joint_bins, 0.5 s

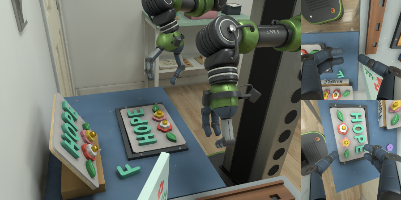R joints -26 -13 114 27 -108 36, 360 -21 910, 35 25 -90, 93 -21 31, 59, tips 0 -39 145, 12 38 147, -12 38 147. L joints 0 -17 112 -38 -83 -107, 374 290 882, 0 0 -100, 30 95 0, 27, tips 0 23 129, 12 -21 131, -12 -21 131. Torso joints 738. Base. Camera 709 667 1268, -35 -79 -50, -91 41 0

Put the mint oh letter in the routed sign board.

128 128 128 127 128 128 120 128 128 128 128 128 128 128 128 128 128 128 128 128 128 128 55 128 128 128 128 128 128 128 128 128 128 128 128 128
